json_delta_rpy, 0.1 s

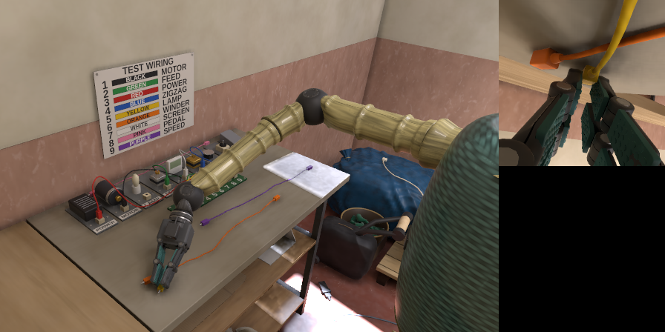R 707 198 34, -23 84 -50, -96 -27 0, 12. Base. Camera 238 750 773, 36 -79 -50, -89 -46 7

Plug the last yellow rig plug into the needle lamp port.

{"arm": {"position": {"x": 0.1, "y": -0.1, "z": 5.5}, "rotation": {"roll": -0.1, "pitch": -0.1, "yaw": 0.0}, "grip": 0.00}}
